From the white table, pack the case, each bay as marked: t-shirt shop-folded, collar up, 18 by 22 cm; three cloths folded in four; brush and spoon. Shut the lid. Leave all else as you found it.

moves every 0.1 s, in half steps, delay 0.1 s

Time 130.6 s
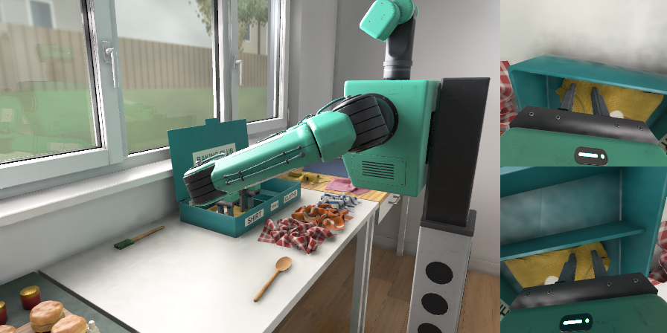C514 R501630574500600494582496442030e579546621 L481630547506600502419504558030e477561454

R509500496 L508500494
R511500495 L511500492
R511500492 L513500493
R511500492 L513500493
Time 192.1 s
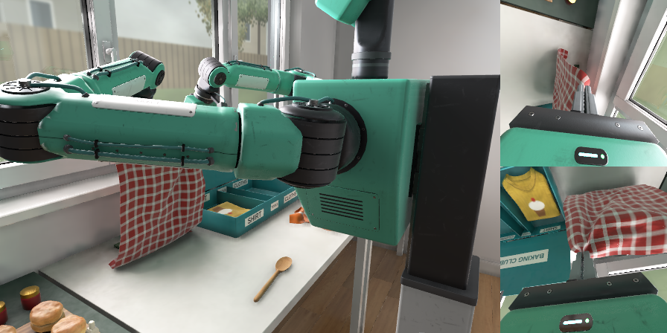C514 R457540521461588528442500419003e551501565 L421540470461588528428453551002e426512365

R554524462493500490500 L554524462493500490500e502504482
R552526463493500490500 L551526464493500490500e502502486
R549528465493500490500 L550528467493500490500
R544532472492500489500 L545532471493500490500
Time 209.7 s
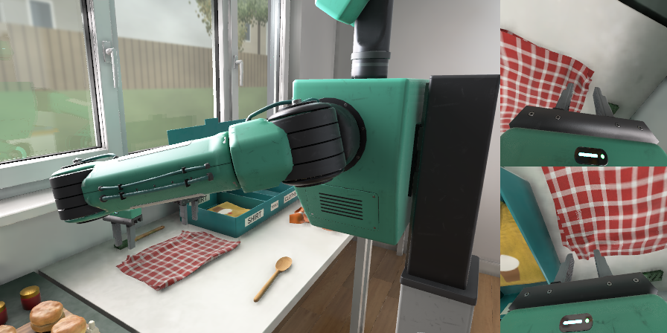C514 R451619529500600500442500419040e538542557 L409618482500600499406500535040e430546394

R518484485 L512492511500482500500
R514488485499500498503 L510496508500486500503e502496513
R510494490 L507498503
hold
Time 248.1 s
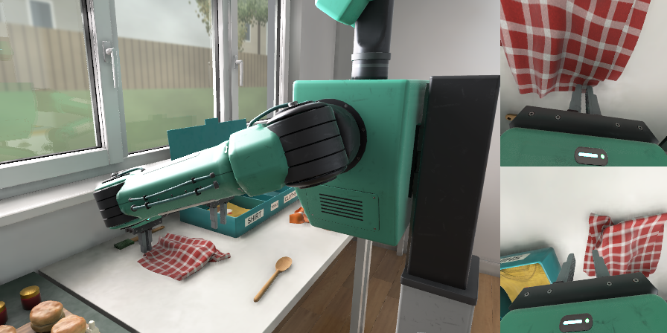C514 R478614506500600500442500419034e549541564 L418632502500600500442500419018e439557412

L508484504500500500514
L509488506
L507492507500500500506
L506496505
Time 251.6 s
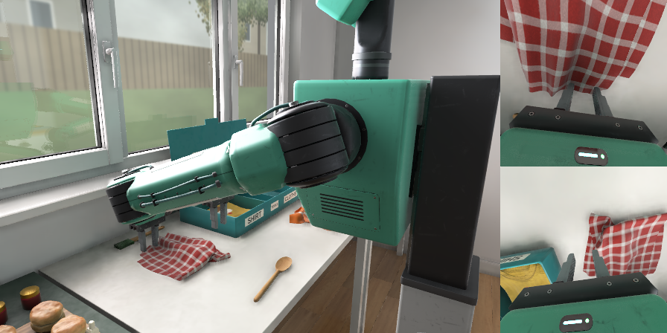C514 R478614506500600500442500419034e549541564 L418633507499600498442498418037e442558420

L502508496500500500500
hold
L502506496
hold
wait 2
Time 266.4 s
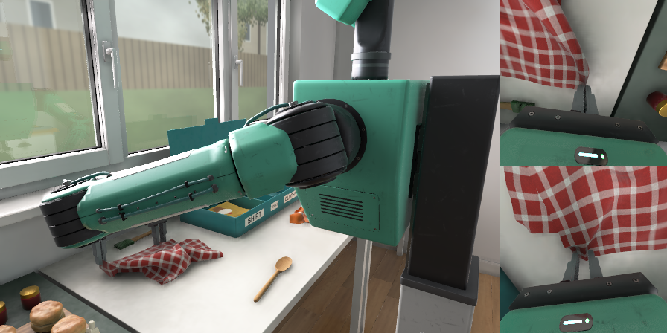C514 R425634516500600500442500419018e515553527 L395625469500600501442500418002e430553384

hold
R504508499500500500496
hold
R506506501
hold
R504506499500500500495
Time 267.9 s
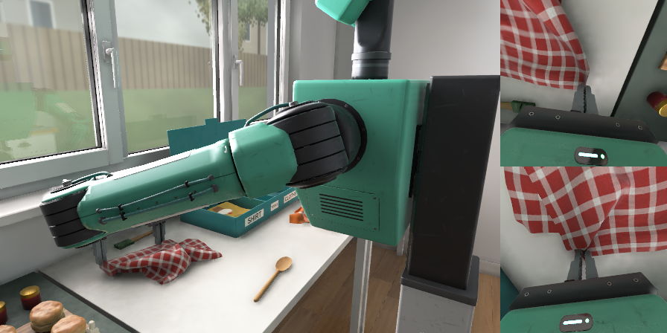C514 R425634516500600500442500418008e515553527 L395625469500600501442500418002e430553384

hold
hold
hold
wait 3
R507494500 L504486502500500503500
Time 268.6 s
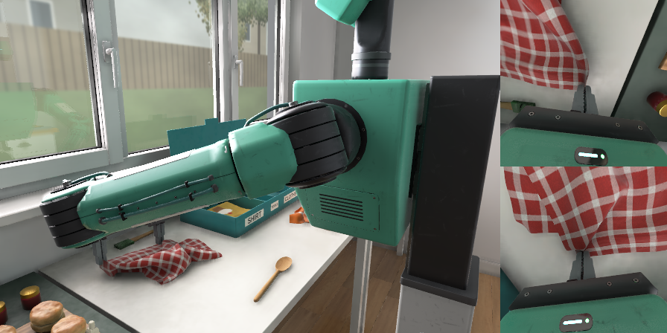C514 R425634516500600500442499418002e515553527 L395625469500600501442501418002e430553384

R510482500503500500500 L506474505501500504500
R510470500502500503500 L509468506502500503500
R512464499502500503500 L511466505502500503500
R512460499 L511464505503500505500
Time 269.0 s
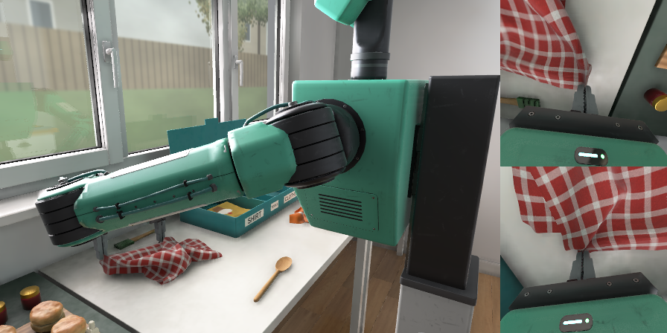C514 R427629516498600501442500418002e517551532 L396619470497600502442500418002e429551382

R510458500501500502500 L511464505503500505500
R512456499502500503500 L511462505503500505500
R513454501502500503500 L512458504503500505500
R516450501503500505500e510472525 L517452503505500507500
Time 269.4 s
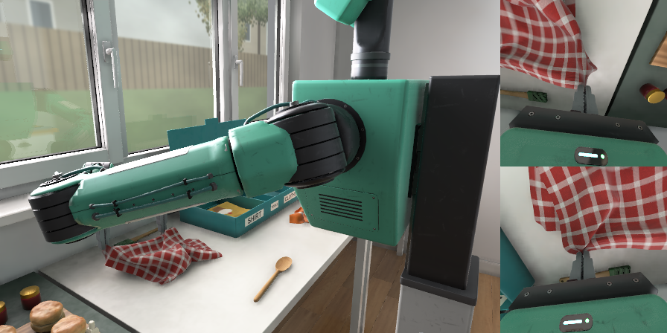C514 R429620516496600503442500418002e520547538 L398611471493600505442500418002e429548379

R517444500505500507500e512468528 L518448502505500507500
R517438500506500508500e515468528 L520444501505500507500e495476489
R521436502506500508500e518468529 L520440501506500508500e494474487
R524432503506500508500e520466532 L523436501506500508500e496476488
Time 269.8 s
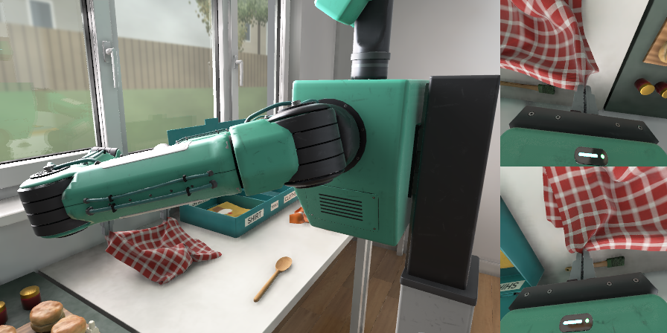C514 R432607516490599507442501418002e524539545 L401599471487599509442500418002e427543375

R526430502506500508500e521466529 L526434499506500508500e496478488
R527424500507500510500e522462528 L526428499507500510500e496478488
R530422501507500510500e525462529 L526428499507500510500e496474488
R530420501507500510500e523458526 L529426499506500508500
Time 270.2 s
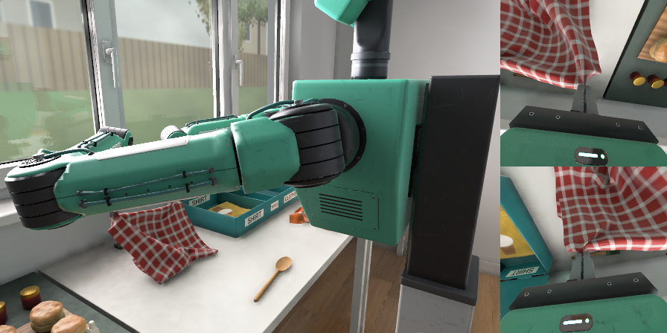C514 R437591516483598513442500418002e530530552 L406585471480597514442500418002e426537371

R530418501507500510500 L529422499506500508500
R530416498507500510500 L530422498507500510500
R532416497507500510500 L529422496507500510500
R534416496507500510500 L531422495506502508500
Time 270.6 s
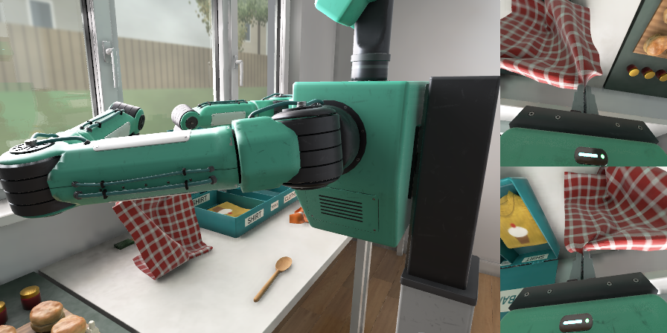C514 R444573516475595518442500418002e536521558 L413568470473595518442500418002e426531368

R532418497507500510500 L529422496506500508500e498468501
R530418498507500510500 L528424498506500508500e498466501
R529420496506500508500 L524426500506500508500e498464504
R527424496506500508500 L522428499506500508500
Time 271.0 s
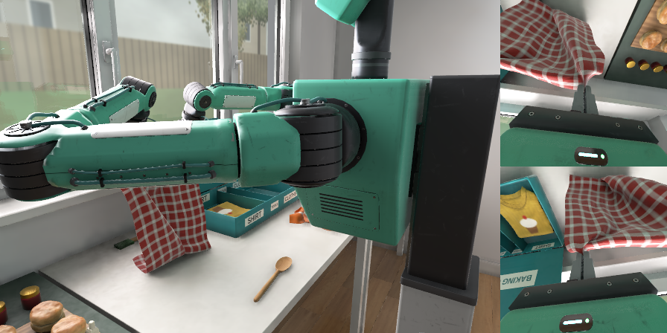C514 R450555516468592523442500418002e541512561 L418552470467592523442500419002e426524368

R520426498506500508500e514456502 L519430499506500508500
R519430499507500507500e514458502 L519434499506500508500
R519432499506500508500 L516438498506500508500
R516438498506500508500 L514442500506500508500
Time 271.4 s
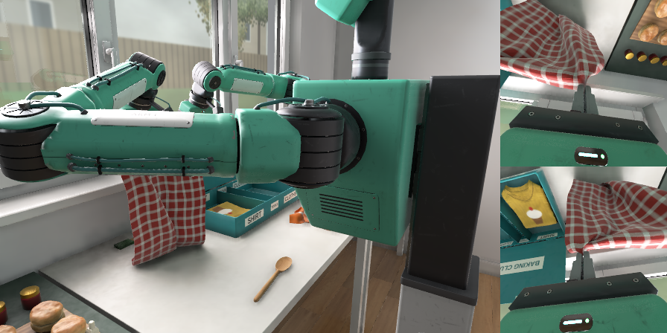C514 R454540515463589527442500418002e545503561 L422537470462588527442500419002e426517368

R513440501506500508500 L513444501505500507500
R512448499505500507500 L512450499505500507500
R512450499505500507500 L509454499505500507500
R512454499505500507500 L509456499503500505500
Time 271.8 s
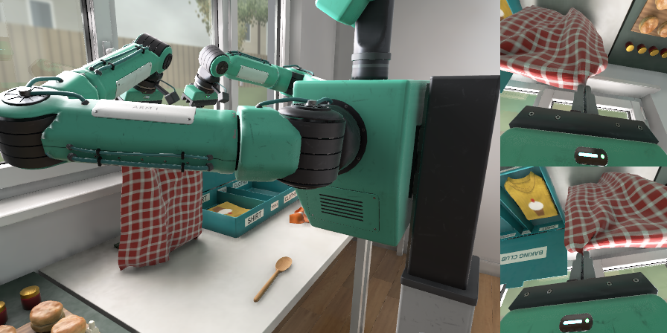C514 R456528515458586530442500418002e547498561 L424526470457585530442500419002e426513369

R509458499503500505500e508474497 L510462500503500505500
R507462500503500505500e505478497 L508464501503500505500
R507464500 L507466500503500505500
R507466500502500503500 L507470500502500503500
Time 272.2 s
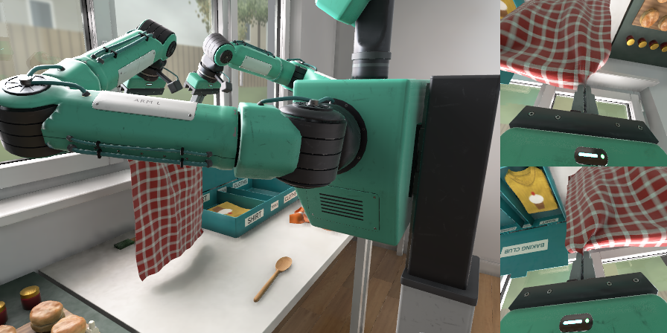C514 R458520515455583532442500418002e548493561 L425519470455583532442500419002e426509370

R506470501503500505500 L507472500502500503500
R506482501 L504482499
hold
hold
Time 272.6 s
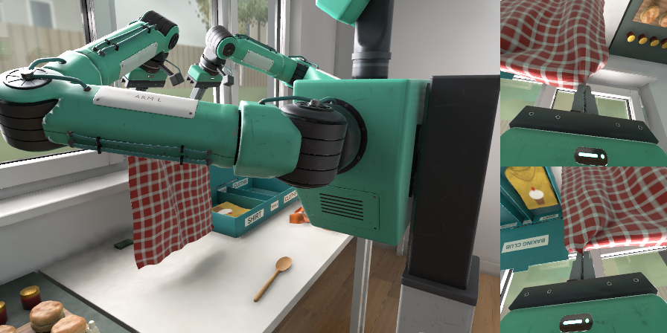C514 R458516515453582533442500418002e549491561 L426515470453582533442500419002e427508370

hold
hold
hold
hold
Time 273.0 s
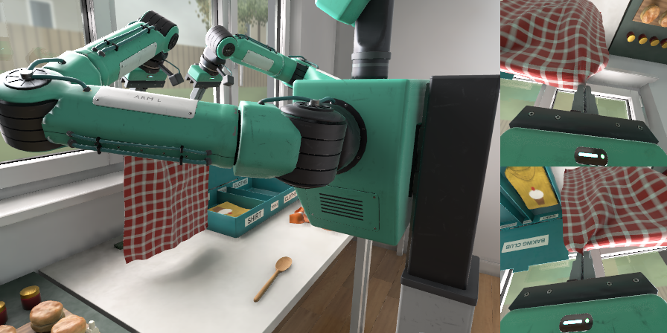C514 R458516515453582533442500418002e549491561 L425515470454582533442500419002e427508370

hold
hold
hold
hold
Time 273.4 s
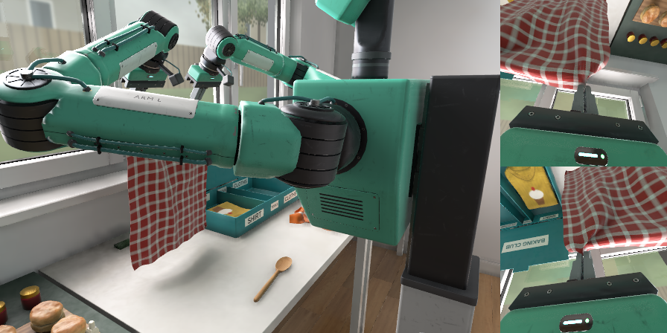C514 R458516515453582533442500418002e549491561 L425515470454582533442500419002e427508370

hold
hold
hold
hold
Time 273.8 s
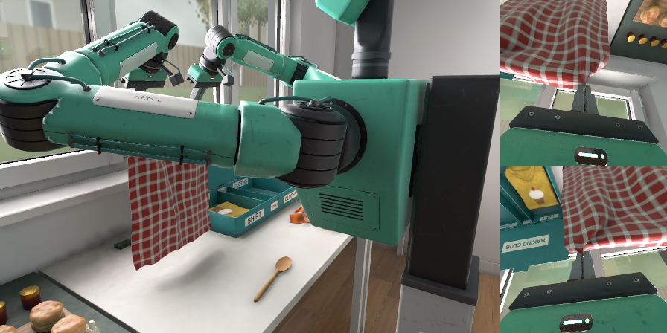C514 R458516515453582533442500418002e549491561 L425515470454582533442500419002e427508370

hold
hold
hold
hold
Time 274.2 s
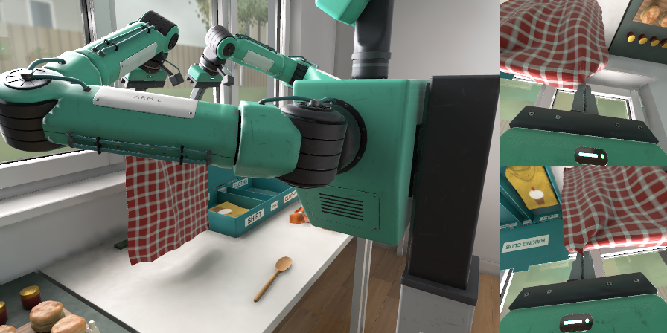C514 R458516515453582533442500418002e549491561 L425515470454582533442500419002e427508370

hold
hold
hold
hold
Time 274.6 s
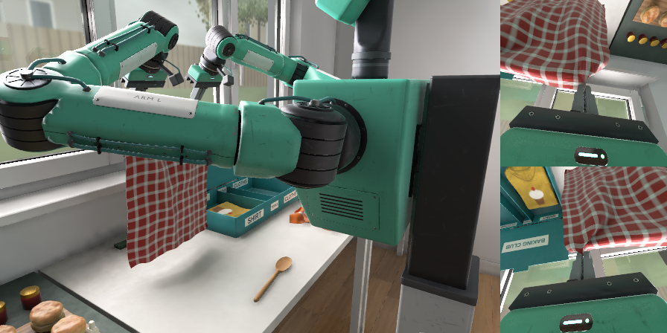C514 R458516515453582533442500418002e549491561 L425515470454582533442500419002e427508370

hold
hold
hold
hold
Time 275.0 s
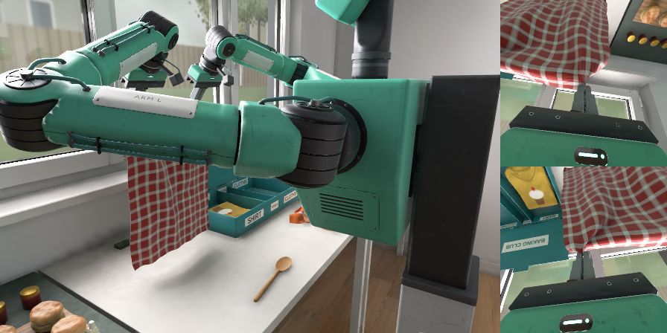C514 R458516515453582533442500418002e549491561 L425515470454582533442500419002e427508370

hold
hold
hold
hold
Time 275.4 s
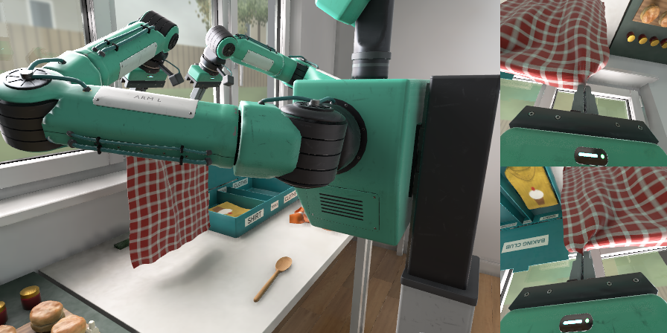C514 R458516515453582533442500418002e549491561 L425515470454582533442500419002e427508370

hold
hold
hold
hold
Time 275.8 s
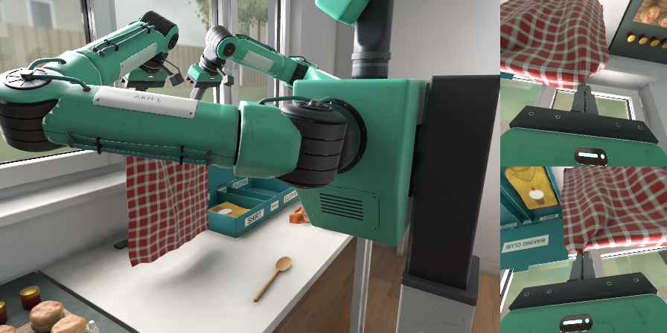C514 R458516515453582533442500418002e549491561 L425515470454582533442500419002e427508370

hold
R495498506 L493498505
R485498513 L484498512501500502500
R477498519 L475500517
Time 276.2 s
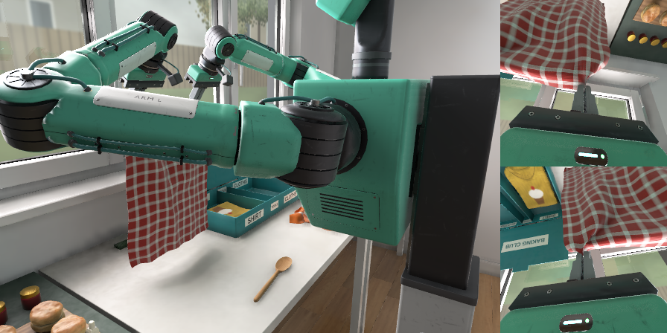C514 R456516517453582533442500418002e549492561 L423515471453582533442500419002e426508371

R470498523501500502500 L471500521
R464498525 L464498525501500502500
R460498530502500503500e487502492 L459496532502500503500
R452498536 L451498535
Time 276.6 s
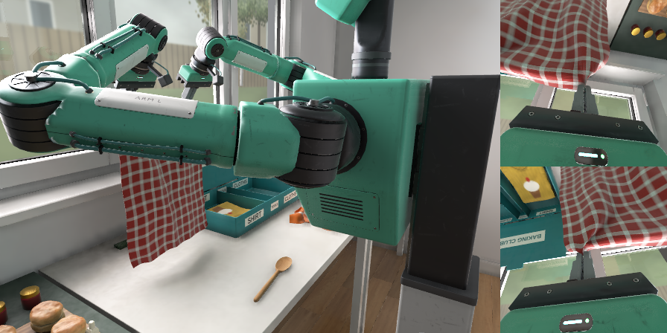C514 R448516522453581534442500418002e546493559 L415515477453581534442500419002e426509375

R448496541502502503500 L448498537502500503500e501498529
R446498541 L444498539e501498529
R447496540502500503500 L444496539502500503500e501500536
R452496536 L449498536502500503500e501502533
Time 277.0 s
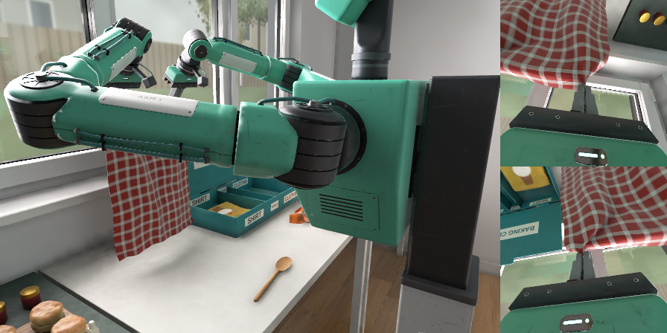C514 R435516531452580535442500419002e542494557 L402516485452581535442500419002e426509381

R457496533502500503500 L456498531
R464496528 L464496525502500503500
R470496523 L469496522
R477496519501500502500 L475498517502500503500
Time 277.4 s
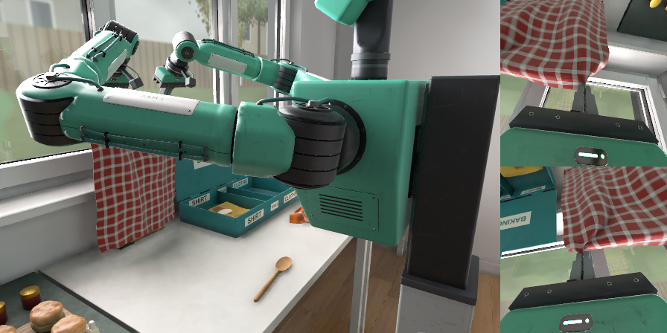C514 R426516538451580535442500419002e537495554 L393516491451579535442500419002e427509387

R483496514 L482498513
R491498509501500502500 L490498507
hold
hold
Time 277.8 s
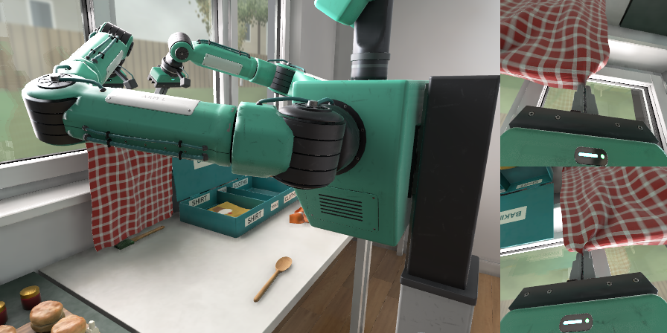C514 R423516540450579536442500419002e536496553 L390516493450579536442500419002e427509388

hold
hold
hold
R511504495 L511504495
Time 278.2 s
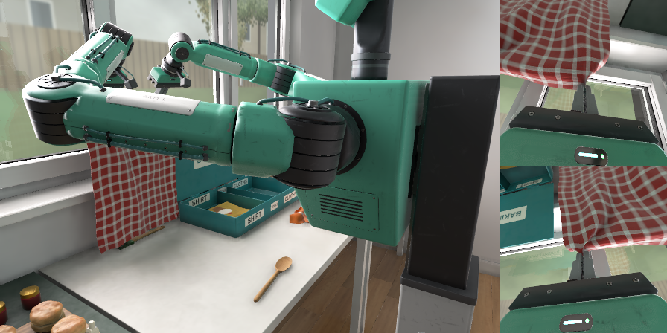C514 R423516540450579536442500419002e536496553 L390516493450579536442500419002e427509388

R518512490 L518510490497498500500
R521514488499500498500 L520514486
R522514487e503502505 L522516487499500498500
R521516485499500498500 L521516485
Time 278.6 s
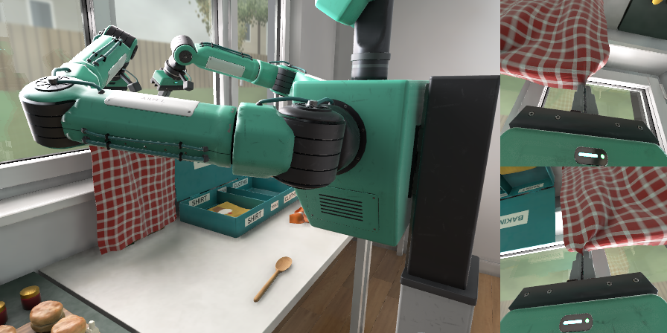C514 R427519538451579535442500419002e538496555 L394519491450579535442500418002e426511386

R523518484499500498500 L523516484498500497500
R526520482498500497500 L527518483
R529520482 L529520482498500497500
R532520480498498497500 L531520478498500497500e498506484
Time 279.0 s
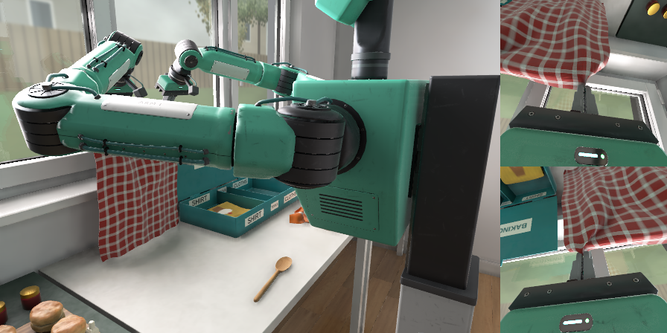C514 R432523534452580535442500419002e540498557 L399523488452581534442500418002e426513382

R536522477497500495500 L534520476497500495500
R538522474497500495500 L538520474497500495500
R541522471497500495500 L541522471497500495500
R545524471497500492500e511504509 L545524471495500493500
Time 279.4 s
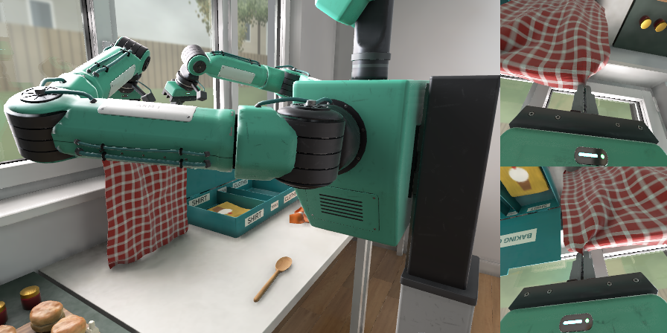C514 R440529529454583532442500419002e543500560 L407529482454583532442500418002e426515377

R547524469497500492500e510502508 L549526468495500493500
R549526465495500493500e511506509 L551526464495500493500
R552528463494500492500e510514510 L552526463494500492500
R557526463493500490500e509514509 L556526461493500490500
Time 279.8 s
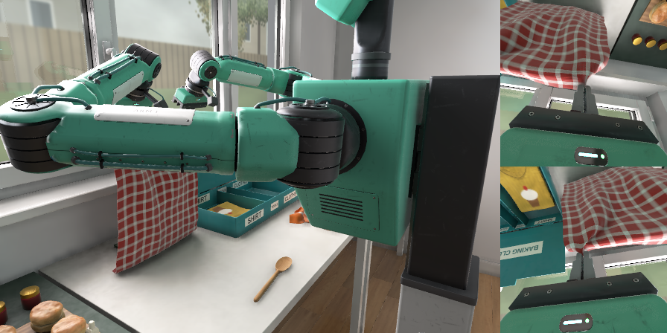C514 R450535521459586530442500418002e546501562 L417535475459586529442500418002e426517372

R558528461493500490500e507512507 L557528460493500490500
R560530460493500490500 L559528459493500490500
R557530460492500489500 L557530460491500491500
R552536463492500489500 L552534463490500490500
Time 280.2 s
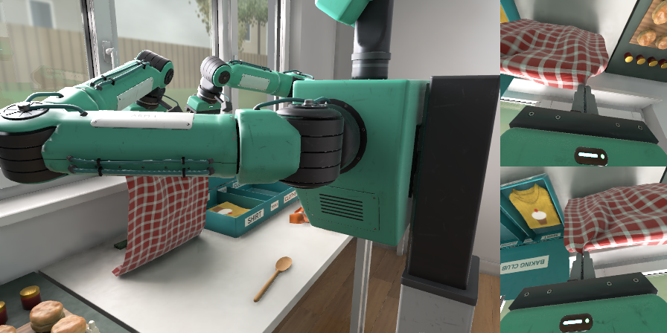C514 R462541513465590525442500418002e548504564 L429541466465590525442500418002e426520367

R551542464492500489500 L552542466491500487500
R547550469492500489500 L547548469491500487500e501516487
R544552472492500489500 L543552470492498489500
R540554474492500489500e500524503 L541554471492498489500
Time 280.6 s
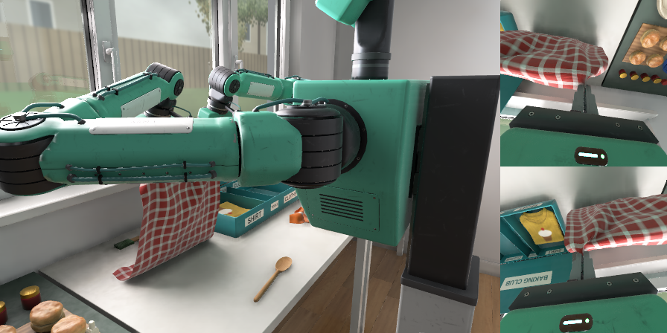C514 R472552506473594519442500418002e548510565 L439552459473594519443500418002e426524364

R538554474492500489500 L538556474492500489500
R534554476492500489500 L533552477493500490500
R532552480493500490500 L531550478494500492500
R527546483494500492500 L529546482494500492500
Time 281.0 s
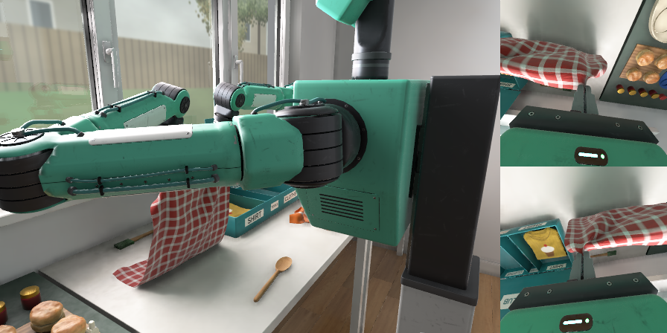C514 R479564501480597514442500418002e548516566 L446564454480597514443500418002e427529361

R526544484495500493500 L527544483494500492500
R524542486497500495500 L523540484495500493500
R522538487497500495500 L521538485497500495500
R520536486497500495500 L520534486497500495500
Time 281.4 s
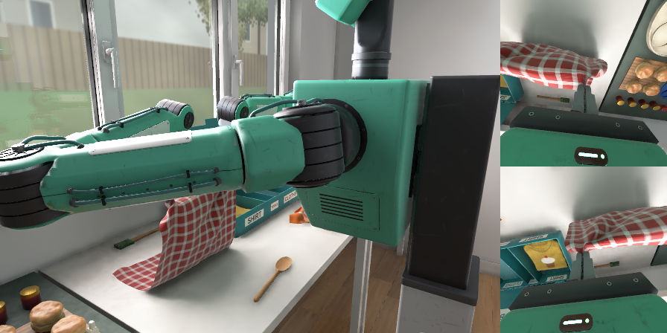C514 R483573498484598511442500418002e548520566 L450573451485598511443500418002e427533360

R518534487497500495500 L518532487497500495500
R518530490497500495500 L516530488497500495500
R518526490497500495500 L516528488497500495500
R516524491497500495500 L516524491
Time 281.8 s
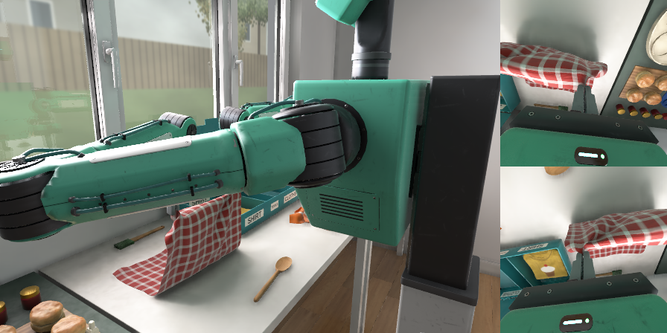C514 R487581495488599508442500419002e548526566 L454581448489599508443500418002e428538358

R514522492e498508497 L514522492498500497500
R514522492498500497500 L513520491e503504500
R513518491498500497500 L511518492498500497500
R509510496 L508510494
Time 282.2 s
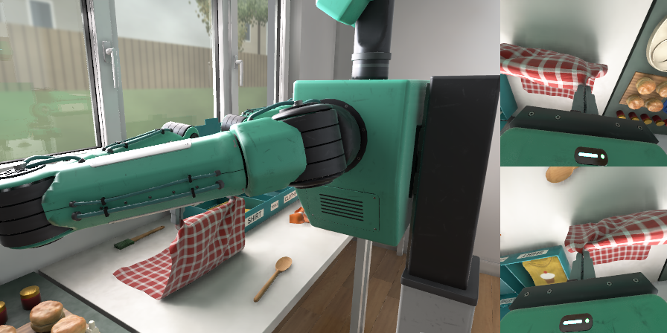C514 R489586493491599506442500419002e548528566 L456586447491599506443500418002e429539357

hold
hold
hold
hold
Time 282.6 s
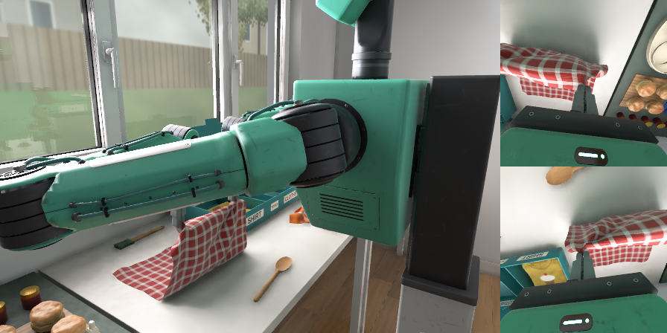C514 R490586493491599506442500419002e548529566 L457586446492599506443500418002e429540357

hold
hold
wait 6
R496502505499500498500 L496500505
R491504509 L490504510497500500500
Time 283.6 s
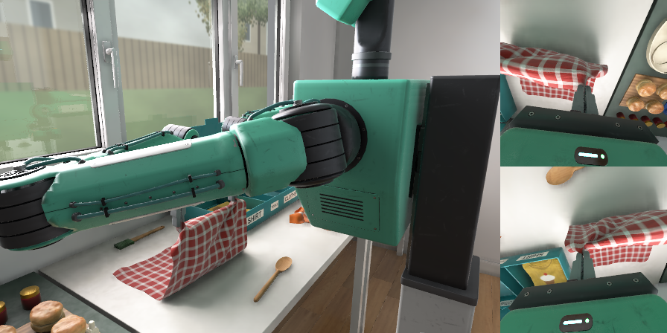C514 R490586493491599506442500419002e548529566 L457586447491599506443500418002e429540357

R488506511499500498500 L486506512
R486508512499500498500 L485506513499502498500
R485508513499500498500 L483506514499502498500
R483508514499500498500 L483508514499500498500
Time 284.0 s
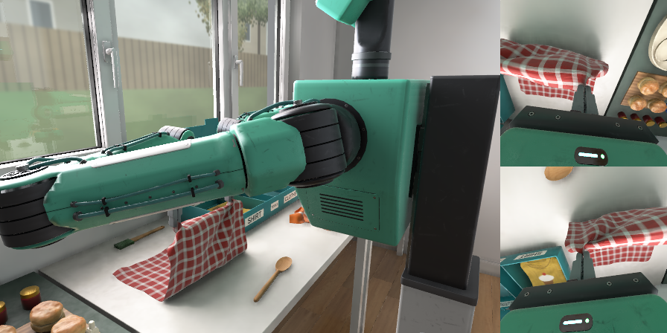C514 R486588496493600505442500419002e548530566 L453588449493600505442500419002e428540359

R482512515498500497500 L482510515499500498500
R480514517498500497500 L479512519498500497500
R478516518498498497500 L478514521498500497500
R477518519498498497500 L475518520498500497500
